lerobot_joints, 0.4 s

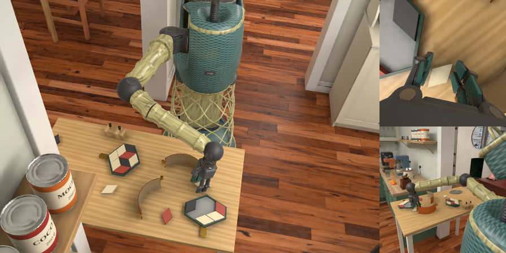R joints 99 23 76 83 90 89 126, 861 -61 910, 8 -20 -98, -93 -38 0, 52. Torso joints 583. Camera 1868 -182 2456, -66 4 -75, 0 100 5
{"j1.pos": 99.5, "j2.pos": 23.5, "j3.pos": 76.1, "j4.pos": 82.8, "j5.pos": 89.8, "j6.pos": 88.6, "j7.pos": 126.2, "grip.pos": 46, "t1.pos": 582.8}

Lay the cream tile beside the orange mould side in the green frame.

{"j1.pos": 99.5, "j2.pos": 23.5, "j3.pos": 76.1, "j4.pos": 82.7, "j5.pos": 89.8, "j6.pos": 88.6, "j7.pos": 126.2, "grip.pos": 28, "t1.pos": 582.8}
